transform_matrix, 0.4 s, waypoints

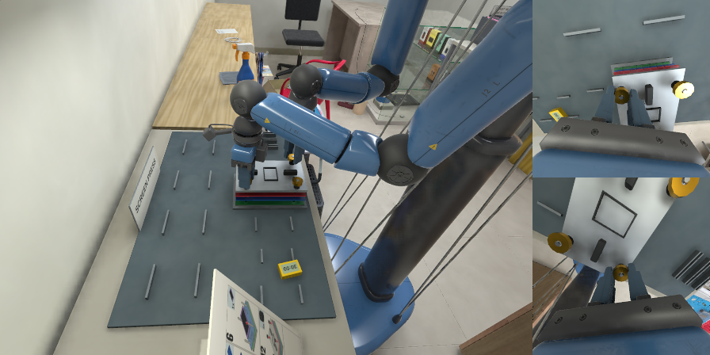R 324 -68 105, 0 0 -100, 65 -76 0, 26. L 459 32 105, 0 1 -100, -30 -96 -1, 26. Base. Camera 470 555 593, -9 -73 -68, -100 6 6
right matrix: 0.757 0.653 0.003 0.324 0.653 -0.757 -0.003 -0.068 0.000 0.004 -1.000 0.105; gripper: 0.026
left matrix: 0.955 -0.296 0.001 0.459 -0.296 -0.955 0.006 0.032 -0.001 -0.006 -1.000 0.105; gripper: 0.026
base: 0.000 0.000 0.000

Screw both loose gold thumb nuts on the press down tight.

right matrix: 0.754 0.657 0.001 0.323 0.657 -0.754 0.006 -0.067 0.004 -0.004 -1.000 0.105; gripper: 0.038
left matrix: 0.958 -0.286 0.001 0.459 -0.286 -0.958 0.006 0.032 0.000 -0.006 -1.000 0.104; gripper: 0.041
